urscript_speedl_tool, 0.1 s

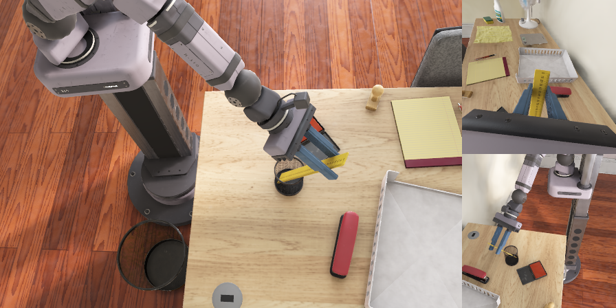R 135 778 326, 66 67 -34, -45 0 -89, 31. Camera 986, -10 90 43, 99 11 0

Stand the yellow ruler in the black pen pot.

speedl(in_tool([0.000, 0.000, 0.000, 0.00, 0.00, 0.00]), a=5)
rq_move(123)
